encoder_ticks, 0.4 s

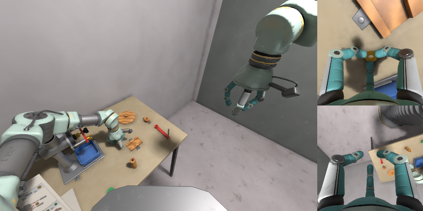R joints 142 47 -126 110 -89 101 113, 424 -266 1198, 0 1 -100, 7 100 1, 38, tips 0 -27 146, 24 13 147, -24 14 146. L joints 77 35 -114 76 -112 67 -119, 540 263 779, 0 0 -100, -82 -58 0, 22, tips 0 20 131, 15 -9 132, -16 -9 132. Torso joints 423. Base. Camera 112 1 1468, 76 1 -65, 1 -100 0
3659,2578,609,3297,1039,3198,3333,38,0,-27,146,24,13,147,-24,14,146,2928,2448,755,2910,776,2810,690,22,0,20,131,15,-9,132,-16,-9,132,423,0,0,2048

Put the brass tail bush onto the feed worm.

3660,2578,609,3298,1039,3198,3333,38,0,-27,146,24,13,147,-24,14,146,2959,2465,754,2948,774,2831,700,7,0,14,128,5,-3,125,-6,-4,124,423,0,0,2048
